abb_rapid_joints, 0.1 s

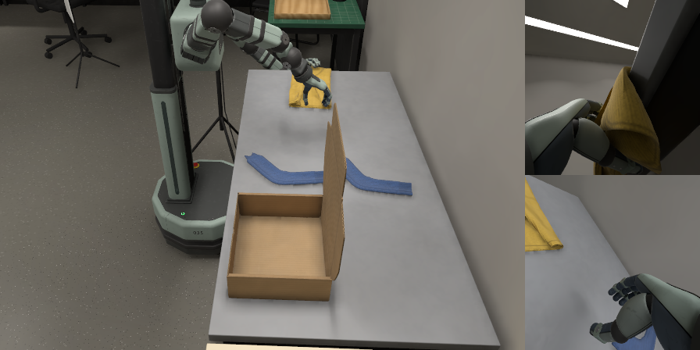R joints 158 47 10 119 26 0 -44, 490 -304 920, 0 0 -100, 99 17 0, 50, tips 12 8 104, 18 70 105, 3 70 105, -11 71 102. L joints 29 31 127 34 -56 -83 -81, 523 237 768, 48 -84 -25, -13 21 -97, 75, tips 13 5 104, 17 -81 105, 4 -82 105, -11 -82 102. Torso joints 650. Base. Camera 351 -1695 1702, -3 78 -63, 100 3 0
T_ROB_R: MoveAbsJ [157.7,47.0,9.8,119.1,26.5,0.4,-43.5], vmax, fine, tool0;
T_ROB_R: g_MoveTo 50.0;
T_ROB_R: Set_thumb [12.4,7.8,104.0];
T_ROB_R: Set_index [17.7,70.5,105.0];
T_ROB_R: Set_middle [3.1,70.4,105.0];
T_ROB_R: Set_ring [-10.8,71.0,101.9];
T_ROB_L: MoveAbsJ [29.3,31.0,127.1,34.4,-56.5,-83.4,-80.8], vmax, fine, tool0;
T_ROB_L: g_MoveTo 74.7;
T_ROB_L: Set_thumb [13.1,5.3,104.3];
T_ROB_L: Set_index [17.4,-81.5,105.1];
T_ROB_L: Set_middle [3.6,-82.4,104.9];
T_ROB_L: Set_ring [-10.6,-82.1,101.9];
Set_torso [650.3];
Set_base [0.0,0.0,0.0];

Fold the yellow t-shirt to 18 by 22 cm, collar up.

T_ROB_R: g_MoveTo 50.2;
T_ROB_R: Set_thumb [12.5,7.6,104.0];
T_ROB_R: Set_index [17.7,70.5,104.9];
T_ROB_R: Set_middle [3.1,70.2,104.9];
T_ROB_R: Set_ring [-10.8,71.4,101.9];
T_ROB_L: MoveAbsJ [28.9,31.6,128.5,34.4,-55.7,-84.5,-80.8], vmax, fine, tool0;
T_ROB_L: g_MoveTo 64.7;
T_ROB_L: Set_thumb [12.1,2.3,104.3];
T_ROB_L: Set_index [17.4,-80.5,105.1];
T_ROB_L: Set_middle [3.6,-80.4,104.9];
T_ROB_L: Set_ring [-10.6,-81.1,101.9];
Set_base [0.0,-0.1,0.0];
